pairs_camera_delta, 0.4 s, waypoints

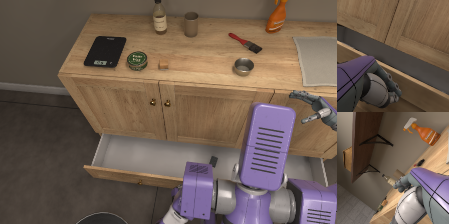R 483 -20 852, -100 2 -4, -3 -89 45, 96, tips 15 -12 123, 21 106 124, 4 106 125, -13 107 122. L 112 457 1384, 71 -15 69, 52 78 -35, 0, tips 15 -45 124, 24 -50 125, 5 -50 124, -10 -40 63. Camera 1547, -6 -55 -83

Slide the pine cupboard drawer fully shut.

R: position x=+0 y=+0 z=+0 rotation rx=+0.1 ry=+0.0 rz=+0.0 | L: position x=+7 y=-37 z=+25 rotation rx=-0.4 ry=-0.1 rz=+0.2 thumb thumb_x=+0 thumb_y=-1 thumb_z=-1 index index_x=+0 index_y=+1 index_z=-1 middle middle_x=+1 middle_y=+0 middle_z=+0 ring ring_x=+0 ring_y=-1 ring_z=-4
